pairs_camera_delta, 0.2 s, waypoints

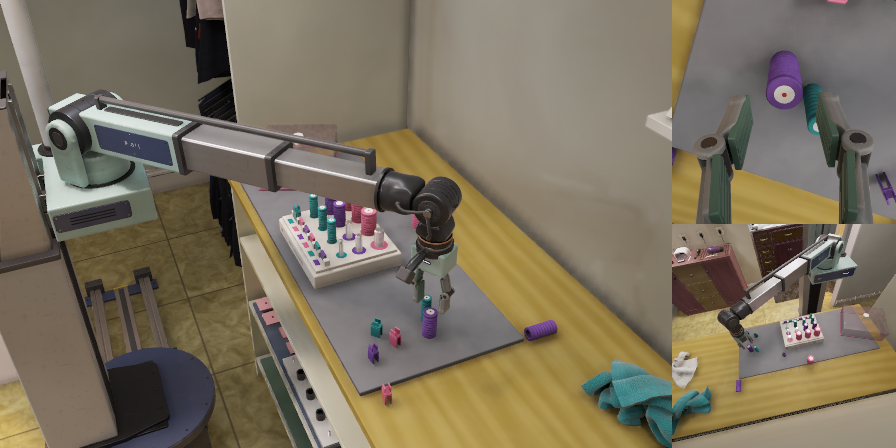R 186 148 1344, 3 82 57, -78 -33 52, 45. Base. Camera 1854, -3 -82 -57

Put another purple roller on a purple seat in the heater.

position x=+0 y=+2 z=+2 rotation rx=-0.4 ry=+0.0 rz=+0.4 | base forward=+0 left=-1 turn_left=+0.0
